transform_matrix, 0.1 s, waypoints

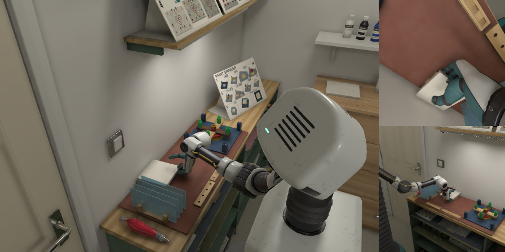R 561 -555 60, 90 7 -44, -44 -4 -90, 47, tips 15 4 124, 15 90 125, 6 44 75, -10 40 66, -22 39 59. Base. Camera 9 384 970, 38 -75 -54, -90 -45 -1
matrix: 0.080 -0.438 0.895 0.561 -0.997 -0.036 0.072 -0.555 0.001 -0.898 -0.439 0.060; gripper: 0.047; thumb: 0.015 0.004 0.124; index: 0.015 0.090 0.125; middle: 0.006 0.044 0.075; ring: -0.010 0.040 0.066; little: -0.022 0.039 0.059
base: 0.000 0.000 0.000

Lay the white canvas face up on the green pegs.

matrix: 0.082 -0.435 0.897 0.568 -0.997 -0.034 0.074 -0.555 -0.001 -0.900 -0.436 0.060; middle: 0.006 0.043 0.074; little: -0.021 0.039 0.059
